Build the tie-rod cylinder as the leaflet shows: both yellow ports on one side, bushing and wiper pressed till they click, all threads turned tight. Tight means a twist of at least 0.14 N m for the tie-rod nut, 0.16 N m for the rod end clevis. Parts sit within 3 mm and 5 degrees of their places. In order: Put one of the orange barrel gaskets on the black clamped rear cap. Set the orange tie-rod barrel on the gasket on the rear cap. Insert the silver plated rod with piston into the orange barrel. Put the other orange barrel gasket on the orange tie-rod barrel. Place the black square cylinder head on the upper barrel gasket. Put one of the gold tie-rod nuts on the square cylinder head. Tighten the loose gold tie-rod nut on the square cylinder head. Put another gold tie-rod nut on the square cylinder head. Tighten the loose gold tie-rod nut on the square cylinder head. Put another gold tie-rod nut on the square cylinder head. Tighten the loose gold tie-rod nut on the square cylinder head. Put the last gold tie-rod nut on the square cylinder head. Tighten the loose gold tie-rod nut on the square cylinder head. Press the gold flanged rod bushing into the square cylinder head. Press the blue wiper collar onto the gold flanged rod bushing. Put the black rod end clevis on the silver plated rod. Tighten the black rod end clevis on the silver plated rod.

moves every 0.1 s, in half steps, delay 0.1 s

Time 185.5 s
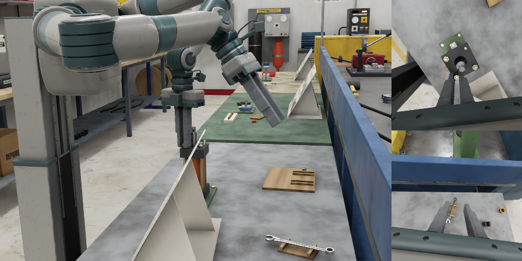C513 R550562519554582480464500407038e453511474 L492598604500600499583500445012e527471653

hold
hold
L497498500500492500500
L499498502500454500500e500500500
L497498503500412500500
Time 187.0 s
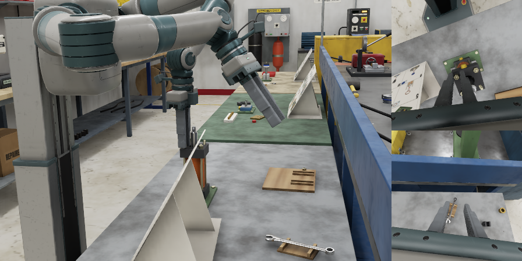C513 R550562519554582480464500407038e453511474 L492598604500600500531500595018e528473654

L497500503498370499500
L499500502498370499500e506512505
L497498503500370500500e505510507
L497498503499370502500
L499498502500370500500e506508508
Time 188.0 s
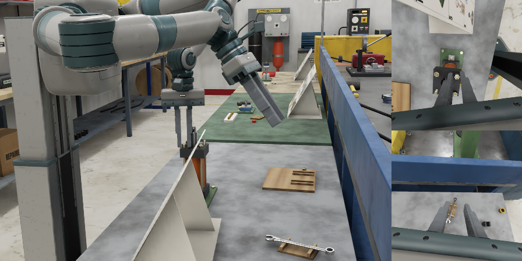C513 R550562519554582480464500407038e453511474 L492598604500600500401500487018e530477657

L497498503500370500500
L499498502500370500500
L499498502500370500500e506514508
L499498502500378500500
L497498503500416500500
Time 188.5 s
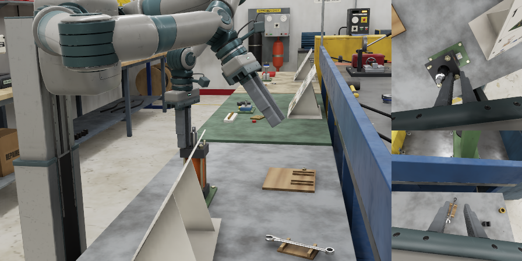C513 R550562519554582480464500407038e453511474 L492598604500600500458500409018e532479659

L497500503498458499500
hold
L497498503500498500482
L497498503
hold
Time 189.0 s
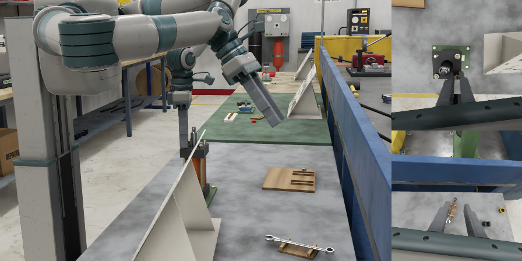C513 R550562519554582480464500407038e453511474 L492598604500600499494499400012e532480659

hold
L499498504500508500500
L499498504500546500500e497494497
L499498504500588500500
L499498504501616498500e495486493
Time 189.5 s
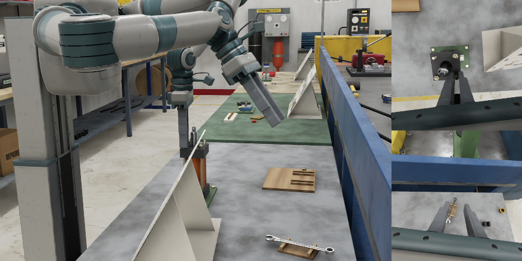C513 R550562519554582480464500407038e453511474 L492598604500600499479499402012e532480659

L499498504501628498500
L499498504501630498500e494488489
L499498504500632500500
L498498506500630500500e494488492
L498498506500630500500
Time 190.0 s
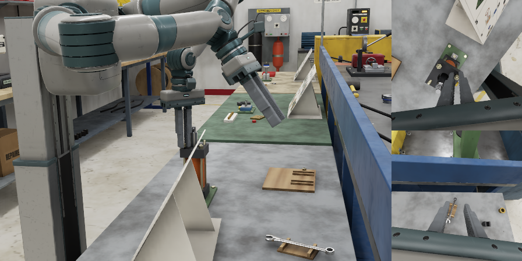C513 R550562519554582480464500407038e453511474 L492598603500600500407500462012e531478658

L499498504501632498500
L499498504501632498500e495492493
L499498504500632500500e494490492
L499498504500630500500
L499498504500630500500e494490492
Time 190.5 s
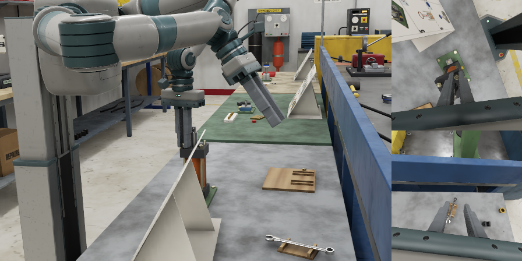C513 R550562519554582480464500407038e453511474 L492598603500600500419500559012e530476656

L499498504500630500500
L499498504501630498500
L499498504500630497500e497494495
L499498504498630499500
L499498504500630500500e494492492
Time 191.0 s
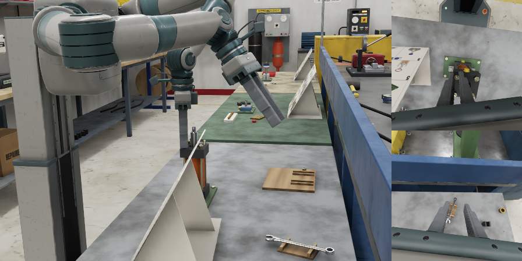C513 R550562519554582480464500407038e453511474 L492598604500600500506500600012e529474655

L499498504500630500500
L499498504498630499500e492494491
L499498504500630497500
L499498504500630497500
L499498504501630498500e497496495
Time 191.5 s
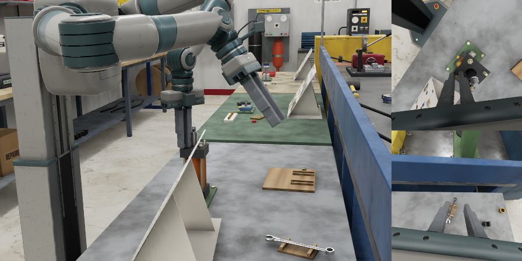C513 R550562519554582480464500407038e453511474 L492598604500600500588500548012e528472654

L499498504500630500500e494496492
L499498504500630500500
L499498504498622499500
L499498504500584500500e498498499
L499498504500542500500
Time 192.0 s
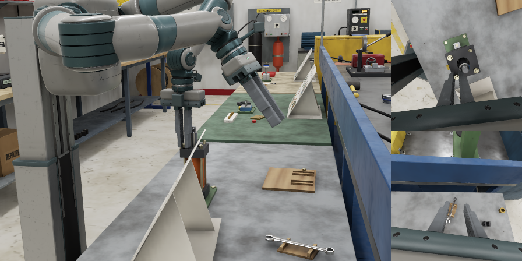C513 R550562519554582480464500407038e453511474 L492598604500600500589500454012e527471653

hold
hold
hold
L499498504500498500510
L499498504500498500506
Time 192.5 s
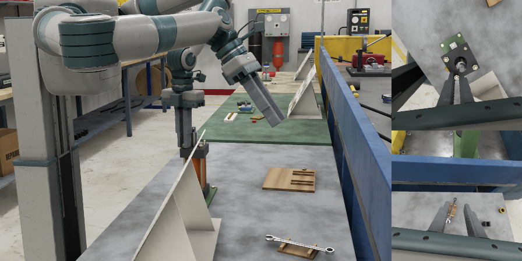C513 R550562519554582480464500407038e453511474 L492598604500600500583500444013e527470653

L497498503500492500500
L496498502500454500500
L497498500500412500500
L499498502500384500500e503506503
L499500502500374500500
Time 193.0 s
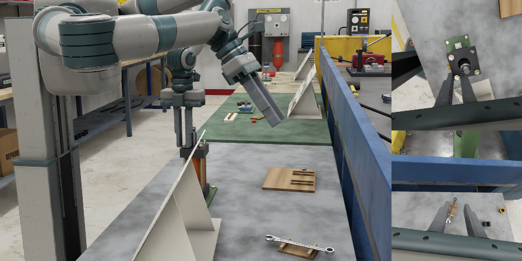C513 R550562519554582480464500407038e453511474 L492598604500600500597500475018e527471653

L497500503500372500500
L497500503500370500500e505508504
L497498503500370500500
L499498502500370500500
L499498502500370500500e505510504
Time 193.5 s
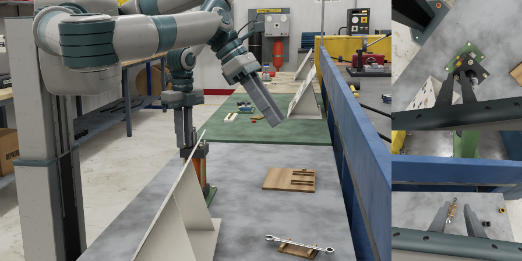C513 R550562519554582480464500407038e453511474 L492598604500600500573500568018e528472654

L499498502500370500500
L497498503500370500500
L497498503500370500500e505510507
L497500503500372500500
L497500503498372499500e505508504
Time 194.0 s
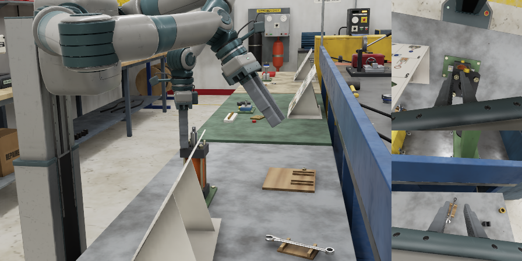C513 R550562519554582480464500407038e453511474 L492598604500600500481500598018e529474655

L497498503498370499500
L499498502500370500500e505508504
L499498502500370500500
L499498502500370500500
L497498503498370499500e506512508
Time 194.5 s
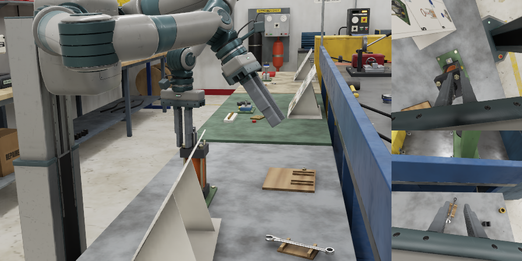C513 R550562519554582480464500407038e453511474 L492598604500600500407500537018e529476656

L499500504498370499500
L497500503500372500500e506508508
L497500503499372502500
L499498502500370500500e505510507
L499498502500370500500
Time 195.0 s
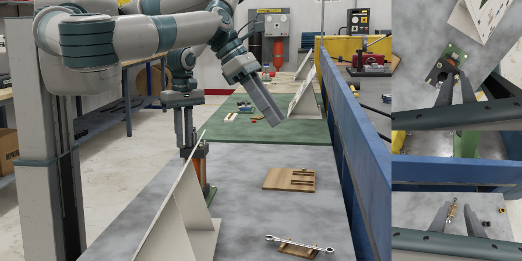C513 R550562519554582480464500407038e453511474 L492598604500600500419500441018e531478658

L499498502500370500500e503512503
L497498503500378500500
L497498503498416499500
L497500503500458500500
hold
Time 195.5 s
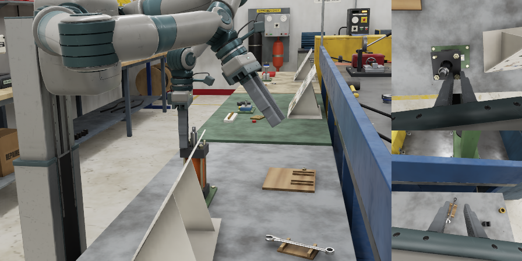C513 R550562519554582480464500407038e453511474 L492598604500600500491500400018e532480659

L499498502500498500482
hold
hold
L499498504
L499498504501508498500
L499498504501544498500
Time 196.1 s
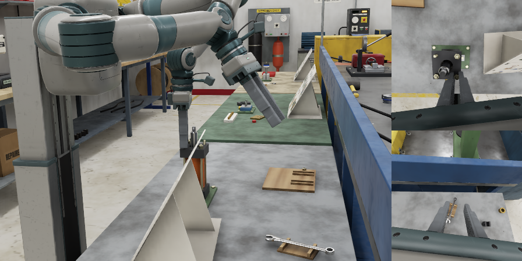C513 R550562519554582480464500407038e453511474 L492598604500600500494500400012e532481659

L499498504500586500500e495490493
L499498504500616500500
L499498504498628499500
L499498504498630499500e495490496
L499498504500630500500
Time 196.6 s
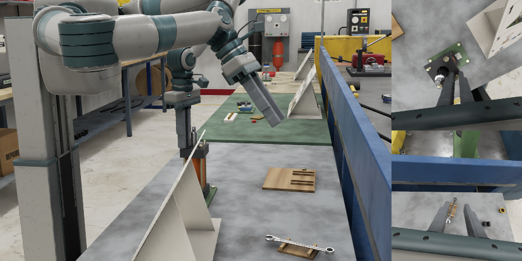C513 R550562519554582480464500407038e453511474 L492598604500600500437500423012e531479658

L499498504501630498500e492486488
L499498504500630500500
L499498504500630500500e494488492
L499498504500630500500
L499498504498630499500e492492491
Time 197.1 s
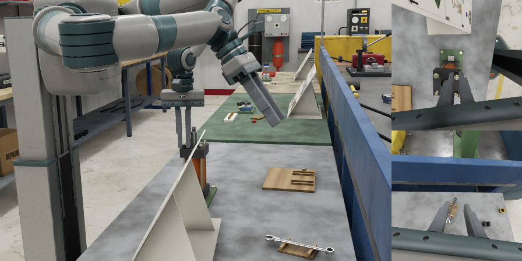C513 R550562519554582480464500407038e453511474 L492598604500600500401500512012e530477657

L499498504498630499500
L499498504500630497500
L499498504501630498500e494492489
L499498504501630498500
L499498504500630500500e494490492
